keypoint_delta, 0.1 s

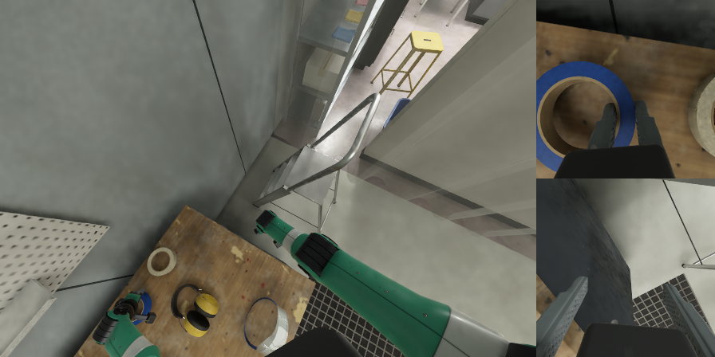R -5 865 86, -1 100 1, 90 0 43, 80. L -510 833 -177, -34 94 9, 25 -1 97, 19. Camera 870, 0 93 36, 100 0 0

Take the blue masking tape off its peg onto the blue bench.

R498519502502500498502500498 L500517500495500482505500518
